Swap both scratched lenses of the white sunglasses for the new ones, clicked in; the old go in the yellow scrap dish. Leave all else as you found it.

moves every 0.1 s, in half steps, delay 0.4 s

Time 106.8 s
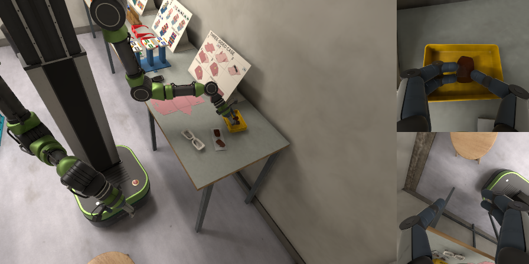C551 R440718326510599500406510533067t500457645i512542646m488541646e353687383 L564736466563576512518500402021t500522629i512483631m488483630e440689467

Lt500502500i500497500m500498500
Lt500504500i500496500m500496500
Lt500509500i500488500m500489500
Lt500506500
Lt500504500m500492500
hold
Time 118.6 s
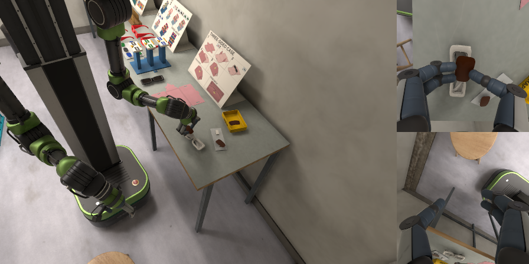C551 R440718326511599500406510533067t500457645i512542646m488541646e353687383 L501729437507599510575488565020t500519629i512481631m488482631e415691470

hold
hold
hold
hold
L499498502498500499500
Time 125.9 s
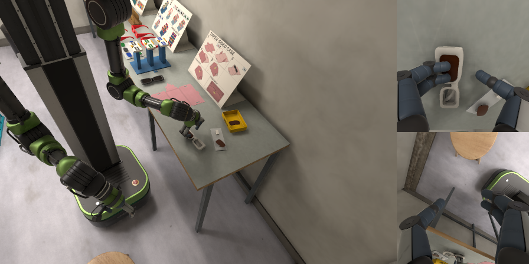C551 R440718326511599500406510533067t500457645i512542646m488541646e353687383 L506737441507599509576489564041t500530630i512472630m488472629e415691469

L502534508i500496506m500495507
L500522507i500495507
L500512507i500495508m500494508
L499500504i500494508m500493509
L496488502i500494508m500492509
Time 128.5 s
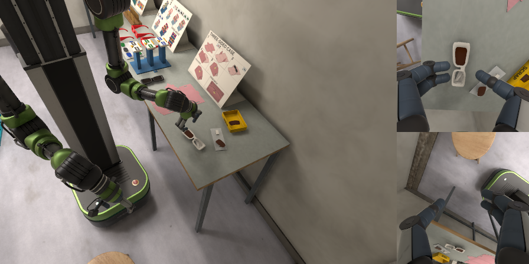C551 R440706326510599500406510533067t500457645i512542646m488541646e353677383 L501718437508599509576488564042t500530630i512471631m488472631e414681470

R499444502e501444498 L499444502e500444500
R499450502e500444500 L499450502e500444500
R497462501e499450502 L499462502e499450502
hold
hold
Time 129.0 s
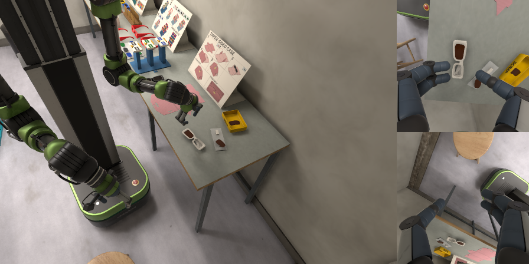C551 R440694326511599500406510533067t500457645i512542646m488541646e353666383 L501707437508599509576488564042t500530630i512471631m488472631e414669470

hold
hold
L512506496
L530516491497500501500
R499498502 L556534484496498502500
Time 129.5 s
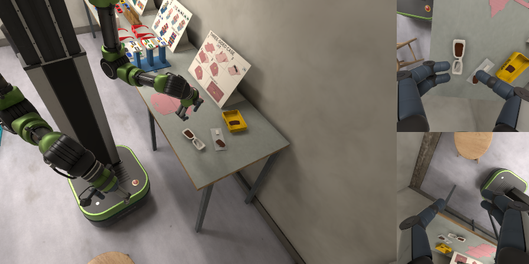C551 R440688326510599500406510533067t500457645i512542646m488541646e353657383 L501700437507599509576488564042t500530630i512471631m488472631e414661470

L578548479495498504500
L596558474492498504500
L604562473492498504500
L605564471492496504500
L605564471492496504500
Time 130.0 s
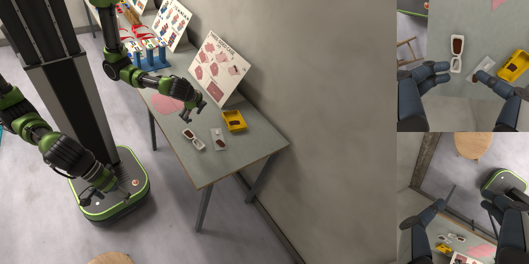C551 R440688326511599500406510533067t500457645i512542646m488541646e353657383 L507704435507599508576490565042t500530630i512471631m488472631e417661468

L605562471492496504500
L601558473493498503500
L584548478494498501500
L561536483496498502500
L535520490
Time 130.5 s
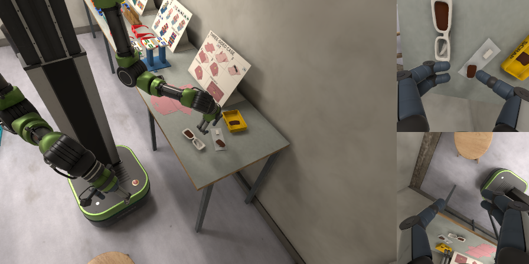C551 R440688326511599500406510533067t500457645i512542646m488541646e353657383 L528717429502600503575496567042t500530630i512471631m488472631e435660458

L515508495
hold
hold
hold
hold
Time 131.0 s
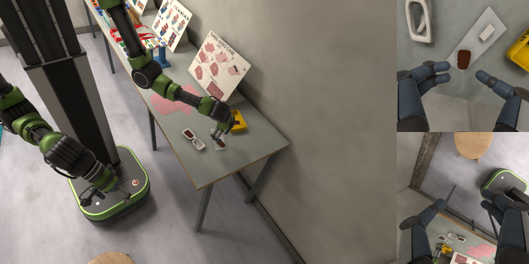C551 R441688326510599500406510533067t500457645i512542646m488541646e353657383 L542726425500600500574500568042t500530630i512471631m488472631e452655450

L498516499
L498534499
L497552501
L497558501
L496552499
R497498501 L497542501
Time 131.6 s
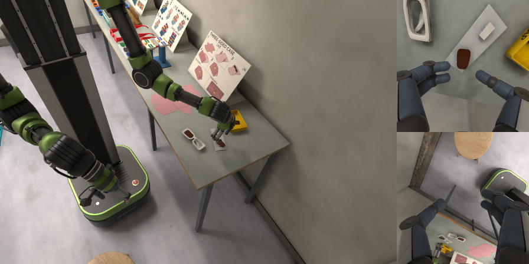C551 R440688326510599500406510533067t500457645i512542646m488541646e353657383 L543726425500600500574500568042t500530630i512471631m488472631e453655450

L497524501
L497512501
hold
hold
hold
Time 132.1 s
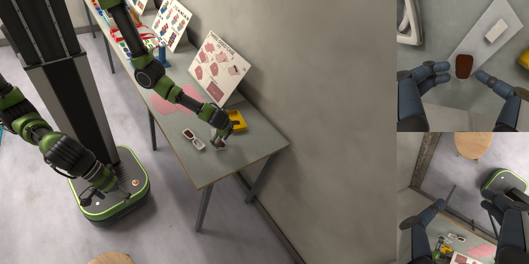C551 R440688326510599500406510533067t500457645i512542646m488541646e353657383 L543737425500600500574500568042t500530630i512471631m488472631e456653449

Lt500496500i500505500m500504500
Lt500495500m500505500
Lt500495500i500505500m500505500
Lt500495500i500505500m500505500
Lt500495500i500505500m500505500
Lt500495500i500505500m500505500
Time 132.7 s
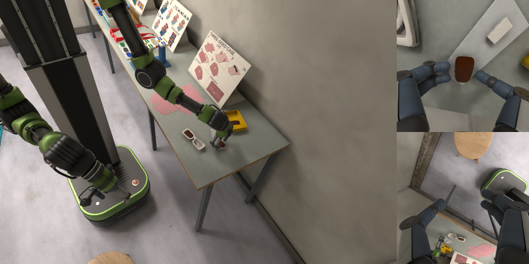C551 R440688326510599500406510533067t500457645i512542646m488541646e353657383 L542739425500600500574500568039t500529630i512473631m488473630e456653448

Lt500495500i500505500m500505500
Lt500495500i500505500m500505500
Lt500500499i500500499m500502500
Lt500498499i500501499m500501499
Lt500496497i500503498m500502498
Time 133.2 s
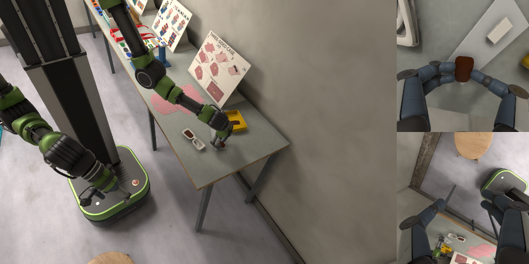C551 R440688326510599500406510533067t500457645i512542646m488541646e353657383 L542739425500600500574500568024t500521630i512480631m488480630e456653448

Lm500503498
Lt500494497i500504498m500504498
Li500505498
hold
hold
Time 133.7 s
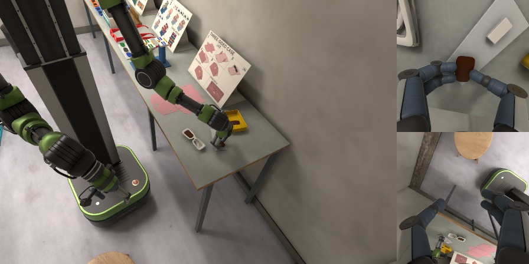C551 R440688326510599500406510533067t500457645i512542646m488541646e353657383 L542739425500600500574500568021t500520629i512481630m488482630e456653448

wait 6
L497496501
L497490501
L497480501
L499466502
L497454501498500499500
L494436501492492495500
L489422502482480491500
L482426505468462484500
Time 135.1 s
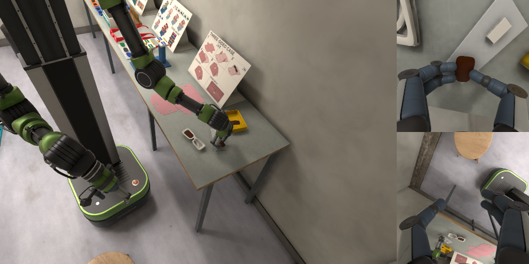C551 R440688326510599500406510533067t500457645i512542646m488541646e353657383 L542738425500600500574500568021t500519629i512481630m488482630e456653448

L478438505457450479500
L473452504449440479500
L473458504448436480500
L472462503448432485500
L472466503447430489500
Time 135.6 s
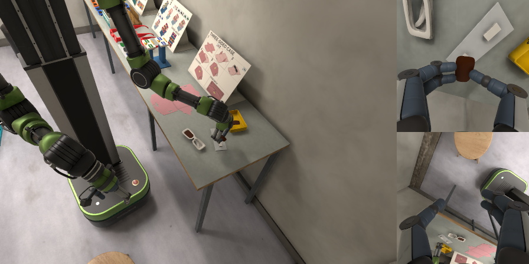C551 R440688326510599500406510533067t500457645i512542646m488541646e353657383 L542726425505600492567503574021t500519629i512481630m488482630e449656452

L470468502448430492500
L470472502448428495500
L468474501449428498500
L469478499448428502500
L469482499451426506500
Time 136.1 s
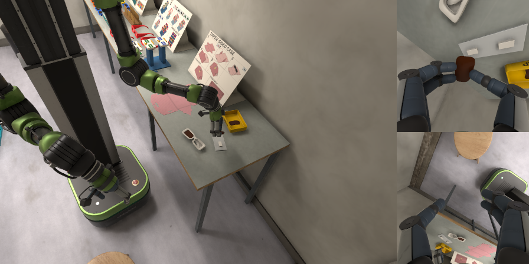C551 R440688326510599500406510533067t500457645i512542646m488541646e353657383 L537717425528589465531526592021t500519629i512481630m488482630e436660459

L469486499453426510500
L468492498457426515500
L468496498457426518500
L468502498460424521500
L468506498462424525500
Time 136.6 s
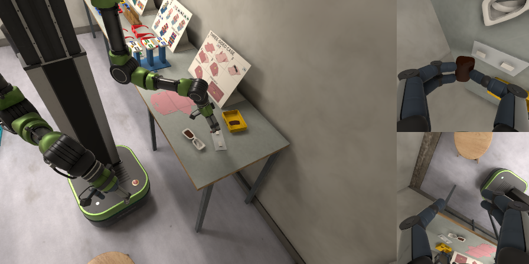C551 R440688326510599500406510533067t500457645i512542646m488541646e353657383 L532712424550574456486557581021t500519629i512481630m488482630e425661464

L468510498466424530500
L469516496469424532500
L471520497473424537500
L471526497478426541500
L472532496482426546500
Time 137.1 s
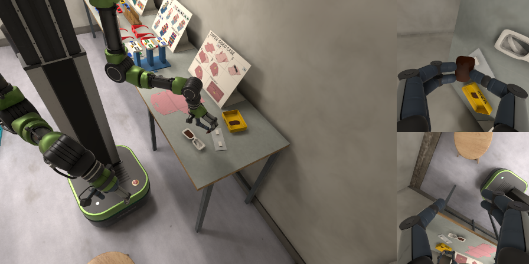C551 R440688326510599500406510533067t500457645i512542646m488541646e353657383 L526711424563569465444572542021t500519629i512481630m488482630e420661466

L472536496486428546500
L474540495490428551500
L475544498495432554500
L478546497500434558500
L481546497505440558500
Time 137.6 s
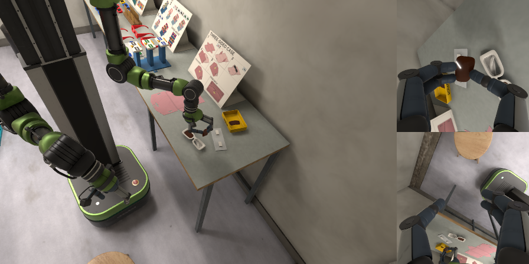C551 R440688326511599500406510533067t500457645i512542646m488541646e353657383 L520716423557580484418557492021t500519629i512481630m488482630e422661465

L482538498508450550500
L487528498507464540500
L490516501505478525500
hold
hold
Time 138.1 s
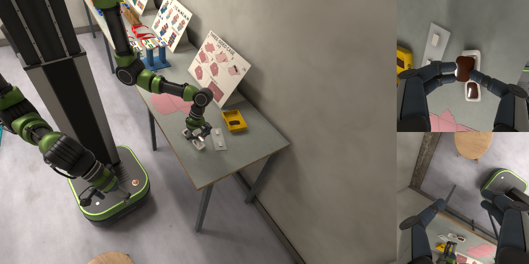C551 R440688326511599500406510533067t500457645i512542646m488541646e353657383 L515726423527596503417524450021t500519629i512481630m488482630e434660460

hold
hold
hold
L499510502500498500500
L501522503
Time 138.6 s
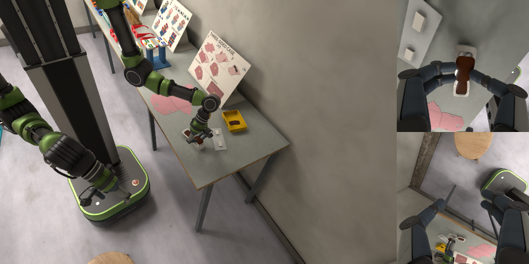C551 R440688326510599500406510533067t500457645i512542646m488541646e353657383 L513730423507599509423512437021t500519629i512481630m488482630e442659458

L501530506500496500500
L501534506500496500500
L499528504
L499522502
hold
hold
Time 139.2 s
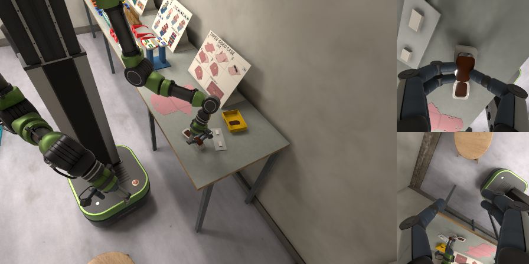C551 R440688326510599500406510533067t500457645i512542646m488541646e353657383 L513733423507599509424511436021t500519629i512481630m488482630e443658457

L497500501
hold
hold
hold
L496496502
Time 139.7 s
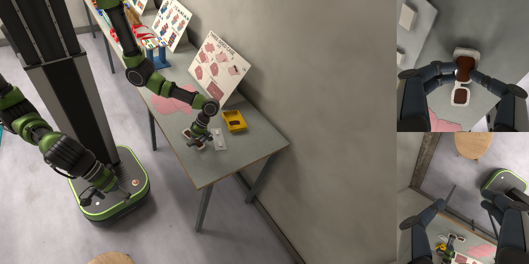C551 R440688326510599500406510533067t500457645i512542646m488541646e353657383 L514737423507599509425511435021t500519629i512481630m488482630e444658457

L496494502
L496496502
L498500503
hold
L499500502
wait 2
L498496499
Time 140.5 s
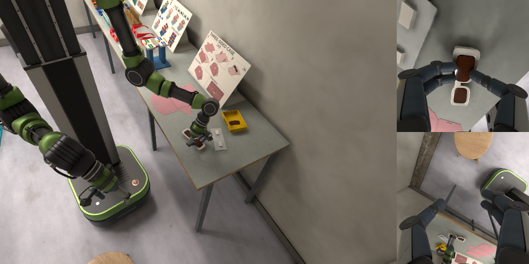C551 R440688326510599500406510533067t500457645i512542646m488541646e353657383 L513737424507599510425511435021t500519629i512481630m488482630e443658457

L498494499499500497500
L498496499
hold
L497500501
hold
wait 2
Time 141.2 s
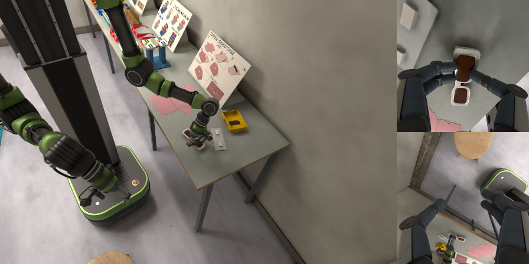C551 R440688326510599500406510533067t500457645i512542646m488541646e353657383 L513737424508599509425512435021t500519629i512481630m488482630e443658457

Li500504498
Lt500498499i500501499m500500499
Lt500505500i500495500m500494500
Lt500512501i500489500m500488501
Lt500513501i500490501
Lt500508501
Li500497500
hold
